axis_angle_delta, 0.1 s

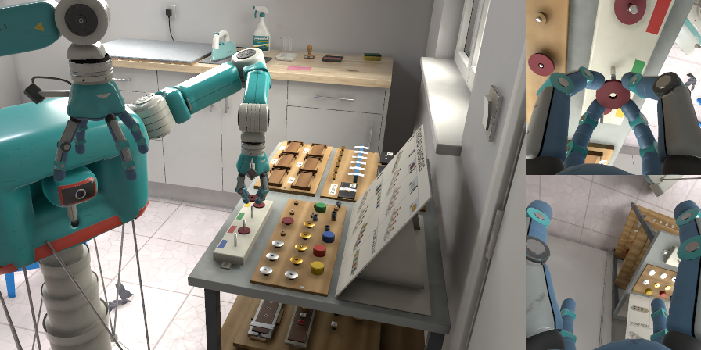R 438 -87 1157, 0 0 -100, 0 100 0, 126, tips 0 -73 123, 72 0 123, 0 72 123, -72 0 123. L 342 359 887, -1 0 -100, -8 -100 0, 26, tips 0 20 123, 20 0 122, 0 -20 123, -20 0 122. Base. Camera 1072 -431 1450, -60 68 -42, 75 67 2

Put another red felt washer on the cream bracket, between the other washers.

right position: 0.0 0.0 0.0
left position: 0.0 0.0 -1.6; gripper: 1.2; thumb: 0.0 -0.4 -0.2; index: -0.5 0.0 -0.2; middle: 0.0 0.6 -0.3; ring: 0.4 0.0 -0.2
